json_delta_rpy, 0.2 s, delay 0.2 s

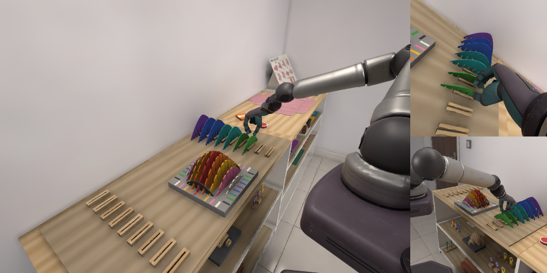R 551 -158 90, 5 3 -100, 99 15 5, 14, tips 15 32 124, 23 61 126, 6 61 125, -10 40 66, -21 39 59. Base. Camera 14 503 524, 71 -52 -48, -61 -79 -5

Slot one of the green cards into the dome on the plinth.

{"arm": {"position": {"x": 0.3, "y": -0.1, "z": -9.4}, "rotation": {"roll": -0.1, "pitch": -0.1, "yaw": 0.4}}}
